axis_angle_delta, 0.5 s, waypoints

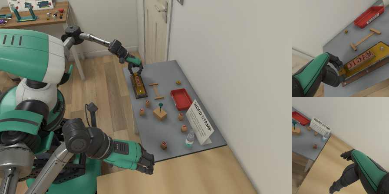R 490 -359 226, 0 0 -100, 100 0 0, 96, tips 15 -12 123, 21 106 124, 4 106 125, -13 107 122, -28 104 102. L 537 302 42, -1 0 -100, -99 -16 1, 17, tips 16 -30 124, 24 -62 125, 5 -62 124, -10 -40 63, -21 -40 57. Camera 521 -605 765, 6 69 -72, 99 -10 -1

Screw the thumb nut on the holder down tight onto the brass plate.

right position: 0.0 0.0 0.0
left position: 0.0 0.0 0.2; rotation: -0.01 -0.01 -1.00 40.2; gripper: 0.4; thumb: 0.0 -0.2 0.0; index: 0.0 0.1 0.0; middle: 0.0 0.1 -0.1; ring: 0.0 0.0 -0.1; little: 0.0 0.0 -0.2
